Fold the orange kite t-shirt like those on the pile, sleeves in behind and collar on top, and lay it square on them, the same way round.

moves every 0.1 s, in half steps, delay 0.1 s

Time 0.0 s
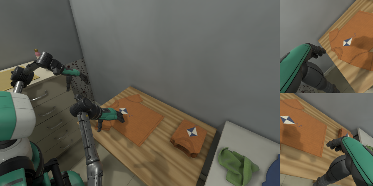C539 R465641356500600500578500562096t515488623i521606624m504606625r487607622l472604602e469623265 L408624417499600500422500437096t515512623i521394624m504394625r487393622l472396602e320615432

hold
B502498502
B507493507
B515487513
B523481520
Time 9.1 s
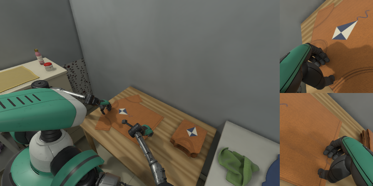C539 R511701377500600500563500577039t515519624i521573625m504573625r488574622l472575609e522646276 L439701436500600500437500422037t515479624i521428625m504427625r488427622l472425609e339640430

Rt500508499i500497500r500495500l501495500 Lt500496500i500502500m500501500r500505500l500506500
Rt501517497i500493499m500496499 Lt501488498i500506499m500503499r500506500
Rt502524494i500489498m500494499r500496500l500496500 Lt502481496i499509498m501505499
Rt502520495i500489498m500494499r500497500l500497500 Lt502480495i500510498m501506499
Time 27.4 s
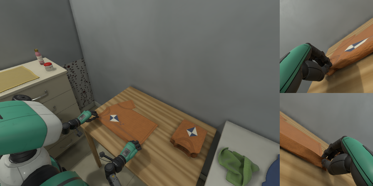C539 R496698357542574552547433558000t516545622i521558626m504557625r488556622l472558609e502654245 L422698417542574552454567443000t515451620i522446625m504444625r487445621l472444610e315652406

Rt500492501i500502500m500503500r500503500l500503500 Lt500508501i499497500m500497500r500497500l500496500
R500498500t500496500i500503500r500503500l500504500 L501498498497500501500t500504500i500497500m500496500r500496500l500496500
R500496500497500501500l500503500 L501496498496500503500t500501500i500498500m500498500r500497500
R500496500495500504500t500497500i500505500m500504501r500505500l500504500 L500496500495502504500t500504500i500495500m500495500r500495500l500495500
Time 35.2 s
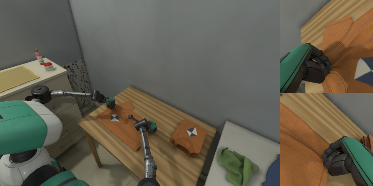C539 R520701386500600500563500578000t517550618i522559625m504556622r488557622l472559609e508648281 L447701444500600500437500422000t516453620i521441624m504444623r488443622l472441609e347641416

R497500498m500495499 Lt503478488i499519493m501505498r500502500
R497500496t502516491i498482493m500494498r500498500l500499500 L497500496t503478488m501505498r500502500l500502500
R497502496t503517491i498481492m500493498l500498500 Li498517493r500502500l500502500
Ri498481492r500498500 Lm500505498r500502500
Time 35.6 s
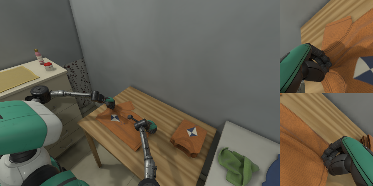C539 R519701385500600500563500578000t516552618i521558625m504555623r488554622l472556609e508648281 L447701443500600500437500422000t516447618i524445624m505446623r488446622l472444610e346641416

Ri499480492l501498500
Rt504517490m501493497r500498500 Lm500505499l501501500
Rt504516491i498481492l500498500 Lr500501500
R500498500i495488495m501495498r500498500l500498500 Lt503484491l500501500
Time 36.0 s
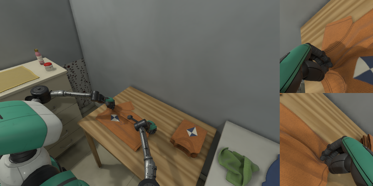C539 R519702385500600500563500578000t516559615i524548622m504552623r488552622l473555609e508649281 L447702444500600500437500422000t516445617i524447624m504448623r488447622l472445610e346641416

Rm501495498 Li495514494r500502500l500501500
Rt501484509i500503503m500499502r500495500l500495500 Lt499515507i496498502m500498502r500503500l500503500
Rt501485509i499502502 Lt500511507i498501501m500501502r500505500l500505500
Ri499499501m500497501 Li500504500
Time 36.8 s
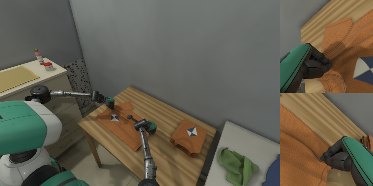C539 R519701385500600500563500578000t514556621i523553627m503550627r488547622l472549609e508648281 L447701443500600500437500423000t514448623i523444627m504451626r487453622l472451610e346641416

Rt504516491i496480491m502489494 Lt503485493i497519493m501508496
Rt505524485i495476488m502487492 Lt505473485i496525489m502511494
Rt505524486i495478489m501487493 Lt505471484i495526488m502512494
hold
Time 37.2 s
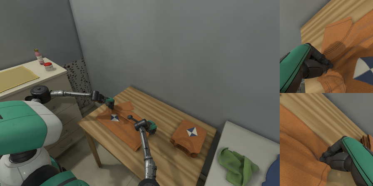C539 R519701385500600500563500578000t515558620i523550625m504549626r488547622l472549609e508648281 L447701443500600500437500422000t513444621i522450626m503455624r488453622l472451610e346641416

hold
Li496523489
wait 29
Ri496481491 Li496521490
R502502501t504518489m500490494r500501500l500501500 L502500501t506480488i496519491m502506496r500499500l500499500
R503502504t502505497i497488495m500495496r500502500l500502500 L501500503t504493496i498512495m502503498r500498500l500498500
Rt501484503i498501499m500506499r500506499l502505499 L503500504t502513503i499497500m501492501r499492500l500493500
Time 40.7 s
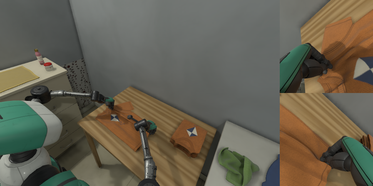C539 R519701385500600500563500578000t514559620i523550625m504548626r488547622l472549609e508648281 L447701444500600500437500422000t513443621i523450626m503455624r488453622l472451610e346641416

R503500504t502483505i499502500m501505501r500504500l500505500 L503500504t501512504i498500500m501496501r500498500l500498500
Rt501479505i499509500m501509501r500507500l500506500 L505500503t500516504i498497500m500491501r500494500l500495500
R503498504t501482506i499507501m500506502r500504500 Lt500515504i499498499m500494501r500498500l500498500
R504498505t501476506i499514501m500510501r500508500l499508500 L503500504t501520504i498492499m500492501r500492500l499492500
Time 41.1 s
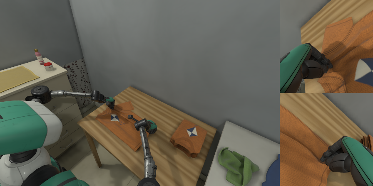C539 R520701386500600500563500578000t514557618i522550624m504549623r488554622l473555609e508649282 L447701444500600500437500422000t514446620i523448626m504452623r487447622l472446609e347641416

R504498505t501480507i499508502m500507502r500503500l500503500 L503500504t501514504i498495499m500495502r501500500l500499500
R503500504t501474507i500512502m500510501r500507500l500507500 L503498504t501520505i498491499m500490502r500496500l500495500
R503500504t501477508i500509503m500509503r500502500l500502500 L503498504t501518506i499496501m500491503r500499500l501498500
Rt501472508i501514503m499514503r500507500l500507500 L503498504t501524506i499491501m500487502r500493500l500493500
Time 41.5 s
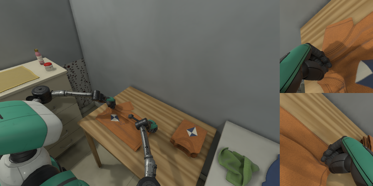C539 R521701387500600500563500578000t514557616i521550622m504551622r488560621l472562609e508649283 L448701445500600500437500423000t515445618i522445623m504451622r488443622l472441610e348641416

R503498504t501476509i500510504m500509504r499500500l500501500 L503500504t500521507i500495502m500489504r500497500l500498500
R503498504t501471508i500516503m500513503r500505500l500505500 L503500504t500526507i499490502m500484504r500493500l500493500
R503498504t501475509i500511504m500509504r500499500l500499500 L503500504t500513503i499498501m500494502r500499500l500499500
R503500502t501470509i500517504m500512503r500505500l500504500 Lt500509500i499493500m500493500r500494500l500494500
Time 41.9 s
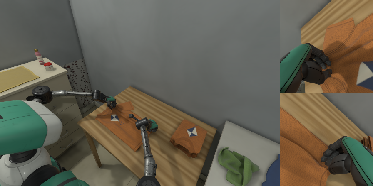C539 R521701388500600500563500578000t514556615i522550621m504553621r487564621l472566609e508649283 L449701446500600500437500422014t515467624i521438625m504438625r488436622l472434610e349641416

R503500502t501475509i500512504m500509504r500498500l500498500 L503500504t500502500i500497500m500498500r500499500l500499500
R503500504t501470509i500517504m500512503r500504500l500504500 L503500504t500507500i500491499m500493500r500494500l500494500
R503498504t501475509i501512504m500509504r500497500l500498500 L503500504t500503501i500494500m500497501r500498500l500498500
R503498504t501470509i501518504m500514504r500503500l500504500 L503500502t500508500i500490499m500491500r500493500l500493500
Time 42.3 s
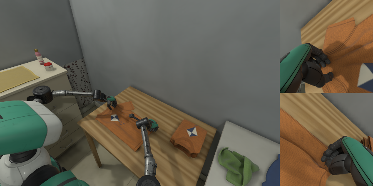C539 R522701388500600500563500578000t514556615i522550621m504554621r487565622l472567609e507649284 L449701447500600500437500422023t515472624i521434625m504434625r488433622l472431610e349641416

Rt501466509i500523504m500514504r500508500l500508500 L503500502t500512500i500487500m500486500r500490500l501490500
R502500501t501465509m500519504r500514500l500513500 Lt500514500i500487500m500485500
Rt501473504i499518501m501516501 Li500491500m500488500
Rt500485501i499510500m501512500
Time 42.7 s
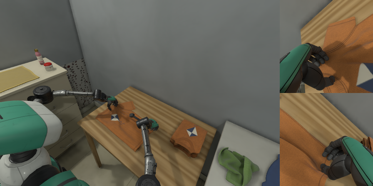C539 R523701389500600500563500578029t515526624i522571625m504570625r487576622l472578609e507649284 L450701447500600500437500423051t515485624i521418625m504420625r487422622l473420610e350641416

Rt500487500i499508500m501509500 Lm500497500
Rt501491500i500502500m500506500 Lt501493500i500502501m500500501r500501500l500501499
Rt501493500 Lt501482498i500508500m500504500
Rm500499500 Lt502471494i500515499m500508499
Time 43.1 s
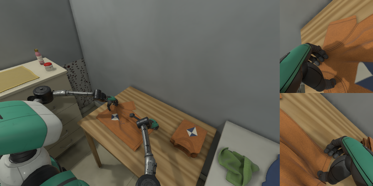C539 R523701389500600500563500578052t515513624i521580625m504580625r487579622l472580609e507649285 L450701447500600500437500423055t515486624i521416625m504416625r487422622l473420609e350641416

Rt499500500m500500501r500499500 Lt502471492i499516498m500509498r500501500
Rt500512499i500496500m500498500r500496500l500497500 Lt501482495i500512499m500509499r500505500l500504500
Rt501522497i500491499m500496499 Lt498522504i500494501m500500501r500500499l499500500
Rt502527495i499488498m500494498 Lt498530507i500489502m500496502r500497500l500497500
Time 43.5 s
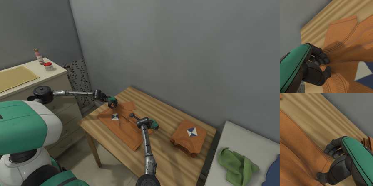C539 R522701389500600500563500578051t515513624i521578625m504581625r487578622l472580609e507649285 L450702447500600500437500422010t517455618i521433624m504426624r488424622l473422609e350641416

Rt501516497m500494499r500496500l500496500 Lm500495501r500496500
Rt500504500i500496500m500495500r500494500l500494500 Lm500496500
Rt499496502m500496501r500493500l501493500 Lt500505500i500497500m500497500
Rt499494502i500501501r500495500
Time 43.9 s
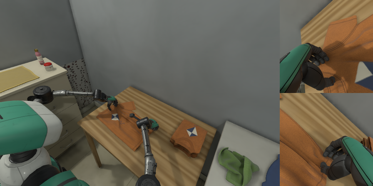C539 R522701389500600500563500578019t517536621i520566623m504574624r487572622l472574609e507649284 L450701447500600500437500422045t515483625i521423625m504422625r487421622l473419609e350641416

Rt499495502i500500501r500496500l500496500 Lt500503500i501498500
Rt499496502r500497500l500497500 Li501498500
Rm500499500l500497500 Lt500502500
Rm500498500r500498500 Lm500500501
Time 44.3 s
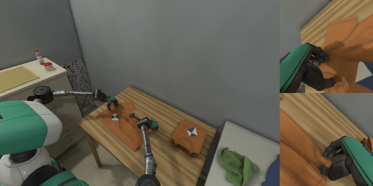C539 R522701389500600500563500578024t515530624i521567625m504571625r487566622l472568609e507649284 L450701447500600500437500422049t515485624i521422625m504421625r487421622l473419609e350641416

R500498500505500496500r500498500l500498500
R498498499512500491500t500499500r500498500l500498500 Lt500501500i500499500
R500498500512500491500
R504498505t500499500r500499500e502496497
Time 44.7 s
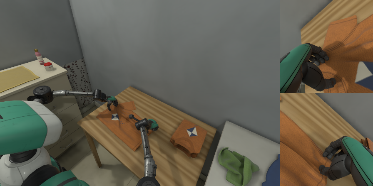C539 R523701389505600506563492577024t515529624i521567625m504569625r487563622l472565609e508650282 L450701447500600500437500422050t515486624i521421625m504421626r487421622l473419609e350641416

R509500512e500494509 Lt500499500e502494501
R510500515
R510500515 Li499499500m500501499
R513500514 L500500500t500499500
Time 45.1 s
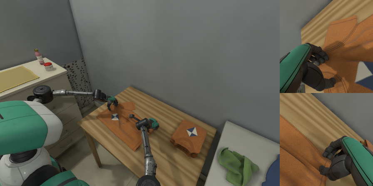C539 R525701392505600507563492577025t515528624i521567625m504569625r487563622l473565609e507649284 L450701447500600500437500422049t515485624i521421625m504421626r487421622l473419609e350640416

R515500518 Li499500500
R516500520t500499500
R516500520
R514500519 Li501500500
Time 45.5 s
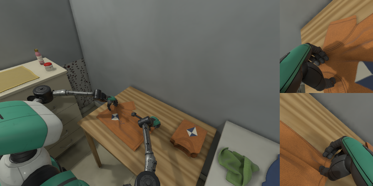C539 R528701395505600506563492577025t515527624i521567625m504569625r487563622l473565609e507649287 L450701447500600500437500423048t515485624i520421625m504422625r487421622l473419609e350640416

R514500517
R514500517
R515500515
R513500514
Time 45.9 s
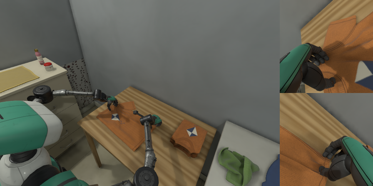C539 R531701400505600506563492577026t515527624i521567625m504569625r487563622l473565609e506650293 L450701447500600500437500422048t515485624i521422625m504422625r487421622l473419609e350640416

R511500513
R509500512
R505500507
hold
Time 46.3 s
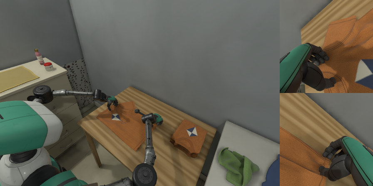C539 R533701402505600506563492577026t515526624i521567625m504569625r487563622l473565609e505650295 L450701447500600500437500422048t515485624i521422625m504422625r487421622l473419609e350640416

hold
R502496501499500502500 L500494500
R502490501 L500490500
R500484500499500502500 L500484500
R498480499t500496500i500504500m500501500r500508500l500508500 L498482499
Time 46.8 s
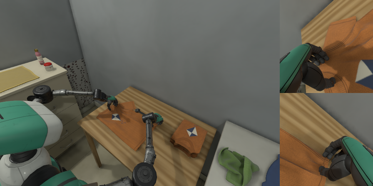C539 R533700402504600506563493577026t515526624i521567625m504569625r487563622l473565609e505650296 L450700447500600500437500422048t515485624i521422625m504422625r487421622l473419609e350640416

R498478499t500491500i500510500m500507500r500514500l500512500 L498480499
R498480499t500489500i500511500m500509500r500513500l500513500e501486498 L500482500
R492488493r500509500l500509500 L503486499
R484494484 L506492501501500498500
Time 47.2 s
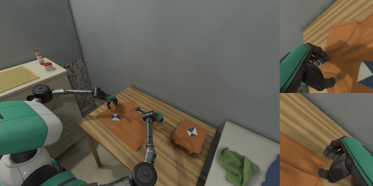C539 R533696402504600506563493577041t515519624i521575625m504575625r487575622l472576609e505648296 L450697447500600500437500422048t515485624i521422625m504422625r487421622l473419609e349639416

R477498476497500501500t500499500 L508496502
R473496474496500503500 L507496504503500499500
R472496473 L507496504503500499500
R472498473 L507496504502500497500
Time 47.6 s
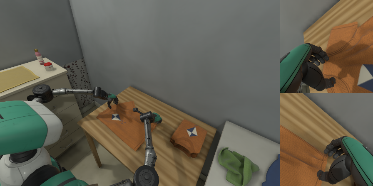C539 R528695397503600504563495577048t515515624i521578625m504578625r487579622l472581609e507647290 L451695448501600501437502422048t515485624i521422625m504422625r487421622l473419609e351639416

R475498475497500501500 L508496502
R479498479496500503500 L505496503503500499500
R487498490 L503498502
hold
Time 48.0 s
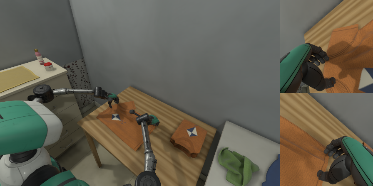C539 R523695393503600503563496577048t515515624i521578625m504578625r487579622l472581609e507647286 L453695449502600503437503423048t515485624i521422625m504422625r487421622l473419609e351639416

hold
hold
R502508497503500499500 L505508498501500498500
R503518495504500497500 L511518497502500497500
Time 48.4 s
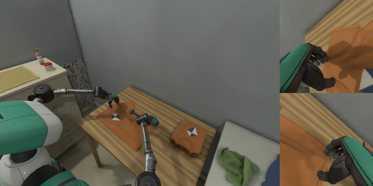C539 R523695392502600503563496577048t515515624i521578625m504578625r487579622l472581609e507647286 L453695449503600503437504423048t515485624i521422625m504422625r487421622l473419609e352639416

R503524495 L508522498
R503522499e500500500 L503520499
R502516501 L499516502
R499510502 L499512502
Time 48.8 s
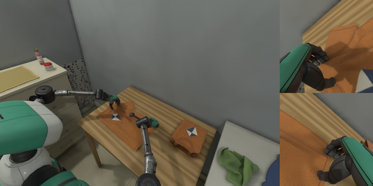C539 R523700392503600504563495577048t515515624i521578625m504578625r487579622l472581609e507648285 L455700449504600504437505423048t515485624i521422625m504422625r487421622l473419609e353641416

R498508499 L500510500
R498506499 L500508500
R500504500 L500506500
R500504500
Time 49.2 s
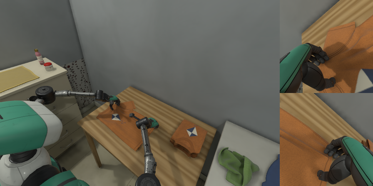C539 R523701392503600504563495577047t515516624i521578625m504578625r487579622l472581609e507648285 L454701449504600504437505423048t515485624i521422625m504422625r487421622l473419609e353642416

hold
Rt500501500i500498500m500498500r500498500l500499500 Lt500499500i500502500m500501500r500501500l500502500
Rt501506500i500497500m500499500r500495500l500495500 Lt501494500i500503500r500505500l500506500
Rt501513499i500494500m500497500r500495500 Lt501487499i500506500m500503500
Rt501517497i500492499m500497499r500496500l500496500 Lt501483497i499508499m500504499r500505500
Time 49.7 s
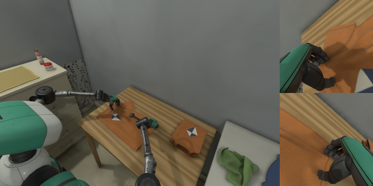C539 R523701392503600504563495577041t515520624i521575625m504577625r487575622l472577609e507648285 L454701449503600504437505423041t515480624i521425625m504423625r487425622l473424609e353642416

Ri500493499m500496499r500496500l500497500 Li499507499m500505500r500504500l500504500
Rt500506499m500496500r500495500l500495500 Lt500494499m500504500r500505500l500505500
Rt500499501i500499500 Lt500501501r500505500l500505500
Rt500496502r500496500l500496500 Lt499504501m500502500r500504500l500504500
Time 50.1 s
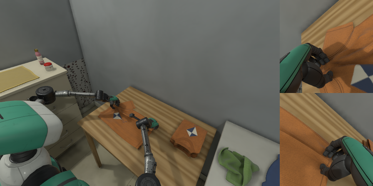C539 R523701392503600504563495577023t516532622i521569624m504572624r487570622l472572609e507649285 L455702449503600504437505423024t516469622i520431624m504428624r488431622l473429609e353642416

Rt500496502i500501501r500498500l500498500 Lt500504501i501500500l500502500
Rt499493502i500503501m500501501r500502500l500502500 Lt500506502i501498501m500499501r500498500l500498501
Rt499491502i500504501m500502501r500506500l500505500 Lt500508502i500496501m500497501r500494500l500494500
Rt499490501i500504500r500506500l500506500 Lt499508501i500496501r500494500l500493500
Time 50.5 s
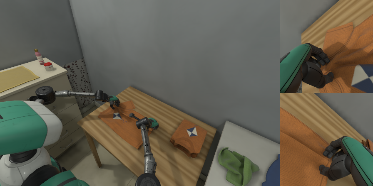C539 R523701392503600504563495577029t515527624i521571625m504573625r487570622l472572609e507648285 L455701449504600504437505423030t516473624i521429625m504428625r487430622l473428609e353642416

Rt500491501 Lt499508500i500497500r500496500
Rt500492500i500501500 Lt499507500l500498500
Rt500493500 Lt500506501
Rt500494500 Lt500505501
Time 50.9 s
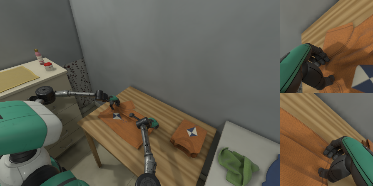C539 R523701392503600504563495577038t515521624i521574625m504573625r487574622l472576609e507648285 L455701449504600504437505423038t515479624i521427625m504427625r487426622l473424609e353642416

Rt500501500m500499500r500496500l500496500 Lt500499500i500501500m500501500r500505500l500505500
Rt501509499i500496499m500497499r500494500l500494500 Lt501492499i500504500m500502500r500506500l500506500
Rt501517498i500493499m500496499 Lt501486497i500507499m500504499
Rt501519496i500491499m500495499 L500502500t501485497i500507499m500504499l500503500
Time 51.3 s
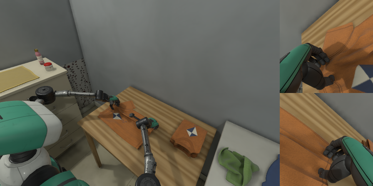C539 R523701392503600504563495577028t516527623i521570625m504571625r487569622l472571609e507648285 L454701449503600504437505423029t515474623i521430625m504429625r487431622l472429609e353642416

Rt501517496i500491499m500495499r500498500l500498500 Lt501488498i500506499m500505499r500502500l500503500
Rt501507498i500495499m500495499r500496500l500496500 Lt500496500m500503500r500503500l500503500
Rt500500501i500498500m500497500 Lt500501501m500502500r500504500l500504500
Rt499494502i500501500m500500501r500499500l500499500 Lt499503501m500502500r500504500l500504500
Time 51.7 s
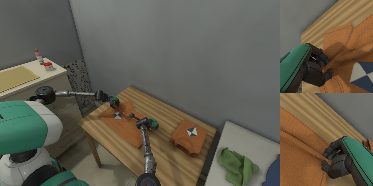C539 R523702392503600504563495577009t516540621i521563624m504565624r487565622l472567610e507649285 L455702449503600504437505423015t516464622i521436624m504433624r487435622l472433609e353642416

Rt499490503i500503501r500502500l500502500 Lt499503501i500500501r500503500
Rt499488503i500504501m500502501r500503500l501503500 Lt500504501i500499501m500500501r500501500l500501500
Ri500502501m500501500r500501500l501501500 Lt499507502i500498501r500496500l500496500
Rt499493502 Lt499507502
